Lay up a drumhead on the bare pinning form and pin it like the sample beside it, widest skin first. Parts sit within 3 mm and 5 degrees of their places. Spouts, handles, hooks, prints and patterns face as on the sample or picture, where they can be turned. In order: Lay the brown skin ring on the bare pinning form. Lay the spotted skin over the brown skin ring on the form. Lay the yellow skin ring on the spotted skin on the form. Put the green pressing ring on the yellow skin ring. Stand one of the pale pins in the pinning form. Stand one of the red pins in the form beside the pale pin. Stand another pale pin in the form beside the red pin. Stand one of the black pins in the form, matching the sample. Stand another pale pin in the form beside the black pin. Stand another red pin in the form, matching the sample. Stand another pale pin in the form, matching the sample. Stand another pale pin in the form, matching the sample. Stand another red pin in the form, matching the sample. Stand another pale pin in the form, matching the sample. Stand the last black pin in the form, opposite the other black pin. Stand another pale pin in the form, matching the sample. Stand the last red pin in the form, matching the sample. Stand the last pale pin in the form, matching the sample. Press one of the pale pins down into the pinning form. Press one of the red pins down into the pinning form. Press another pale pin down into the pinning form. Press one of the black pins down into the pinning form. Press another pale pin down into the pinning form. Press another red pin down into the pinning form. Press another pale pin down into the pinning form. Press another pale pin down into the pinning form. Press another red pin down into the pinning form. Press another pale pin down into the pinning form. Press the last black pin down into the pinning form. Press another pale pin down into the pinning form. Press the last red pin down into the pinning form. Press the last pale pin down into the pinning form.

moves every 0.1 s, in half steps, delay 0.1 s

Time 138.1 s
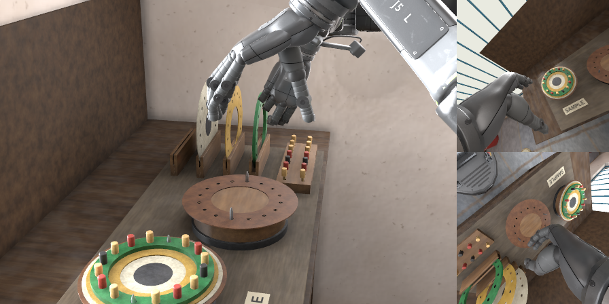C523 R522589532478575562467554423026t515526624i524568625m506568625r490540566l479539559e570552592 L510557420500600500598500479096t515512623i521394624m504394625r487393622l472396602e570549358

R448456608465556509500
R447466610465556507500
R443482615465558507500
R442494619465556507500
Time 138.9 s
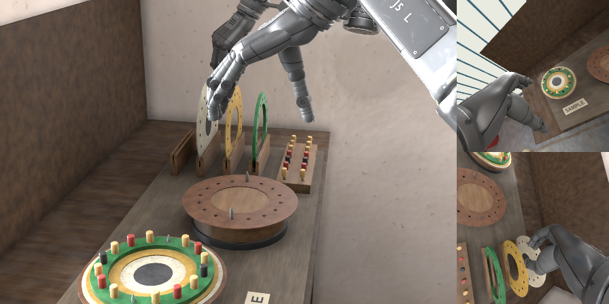C523 R499583578506598520410514458026t515526624i524568625m506568625r490540566l479539559e587554606 L510557421500600500598500479096t515512623i521394624m504394625r487393622l472396602e570549358

R459516582465556507500
R465518567465556509500
R469522555467556509500
R472520548471552508500
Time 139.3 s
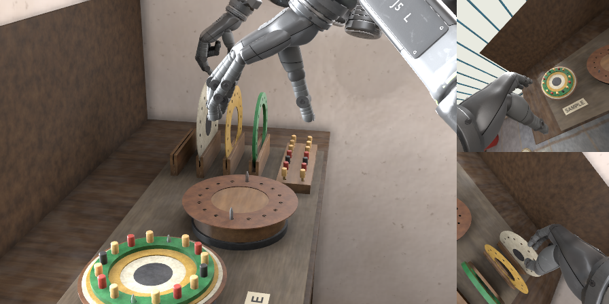C523 R490586594504600492400503495026t515526624i524568625m506568625r490540566l479539559e588558606 L510557421500600500598500479096t515512623i521394624m504394625r487393622l472396602e570549358

R481516535476538505500
R489508522484524504500
R495502509492512503500
hold
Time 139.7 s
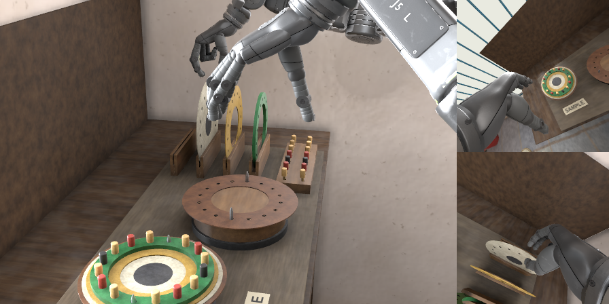C523 R486590600497597477402501520026t515526624i524568625m506568625r490540566l479539559e588560606 L510557421500600500598500479096t515512623i521394624m504394625r487393622l472396602e570549358

R502498500
R504498499502500500500
hold
hold
